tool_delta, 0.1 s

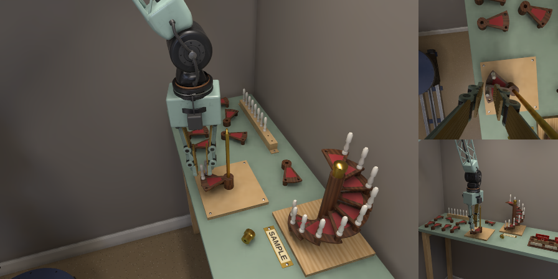R -56 552 567, 0 100 0, 100 0 1, 26. Base. Camera 652, -4 63 78, 100 7 0

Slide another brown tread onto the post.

R502500473 B500500500
